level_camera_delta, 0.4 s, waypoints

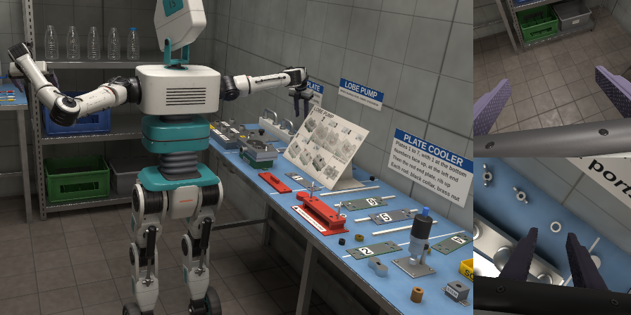R 422 691 2520, 20 95 25, 80 -1 -60, 44. L -770 499 1910, -6 66 75, 98 -10 17, 128. Base. Camera 833, 3 36 93, 100 -9 0

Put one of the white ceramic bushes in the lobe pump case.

R520596505499507502500 L500500500
